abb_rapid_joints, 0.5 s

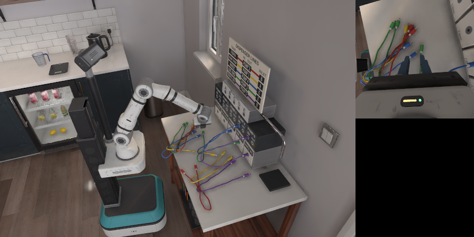R joints 11 24 100 32 66 -117, 572 12 900, -1 50 -87, 100 1 0, 28. Torso joints 347. Base. Camera 334 -1244 1997, 6 78 -63, 99 -12 -6
MoveAbsJ [10.9,23.5,100.3,32.1,66.4,-117.0], vmax, fine, tool0;
g_MoveTo 27.7;
Set_torso [346.5];
Set_base [0.0,0.0,0.0];

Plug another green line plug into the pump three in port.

MoveAbsJ [10.5,25.4,102.6,37.2,59.8,-113.3], vmax, fine, tool0;
Set_base [-0.1,0.0,0.0];
